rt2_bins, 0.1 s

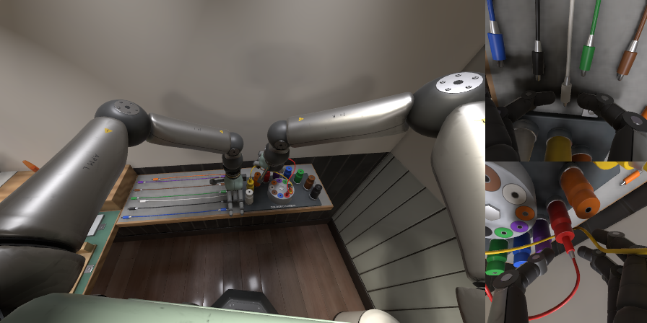R 629 -69 973, 53 -2 -85, 35 91 20, 30, tips 0 -25 145, 23 41 146, 0 23 147, -23 41 147. L 551 80 855, 0 1 -100, 98 21 0, 25, tips 0 22 129, 23 -103 129, 0 -20 131, -23 -102 129. Base. Camera 137 7 1512, 69 6 -72, 8 -100 0

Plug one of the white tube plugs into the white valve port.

0 128 128 128 128 128 128 194 128 128 128 128 128 128 128 128 128 128 128 128 128 128 128 128 128 128 204 128 128 128 128 128 128 128 128 128 128 128 128 128 128 128
